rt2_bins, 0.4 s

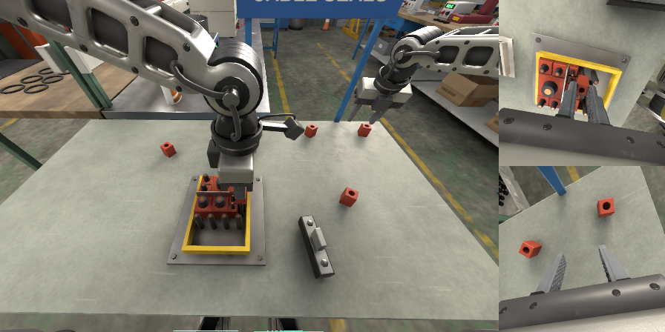R 585 -347 112, 28 -7 -96, -24 -97 0, 53. L 314 18 130, 0 1 -100, -100 2 0, 17. Base. Head 0 49. Camera 118 0 420, 66 0 -75, 0 -100 0

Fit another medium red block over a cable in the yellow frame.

0 168 72 108 126 115 118 132 128 128 128 128 128 128 233 128 128 128 128 128
